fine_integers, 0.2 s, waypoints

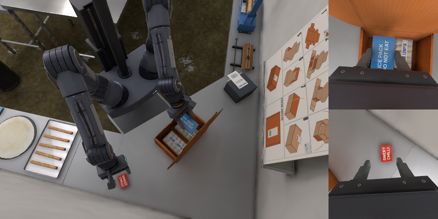R 456 -359 87, 24 -7 -97, -30 -95 0, 66. L 482 16 123, 53 4 -85, 7 -100 0, 57. Base. Camera 649 -256 948, -32 26 -91, 66 75 -2
45569,-35937,8719,30454,-4758,3885,6633,48161,1598,12309,-29966,-1101,-8657,5720,0,0,0

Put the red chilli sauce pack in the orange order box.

45501,-37037,7504,30218,-5258,4231,6633,48177,1606,12322,-29964,-1107,-8656,5121,4,-1,1
